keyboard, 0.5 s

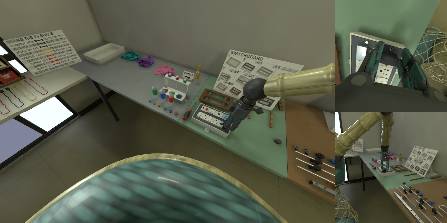R 348 516 336, 0 100 -4, -54 -3 -84, 43. Base. Camera 602, 0 77 63, 100 0 0

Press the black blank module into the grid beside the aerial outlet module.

> a1 f6 w3 x10
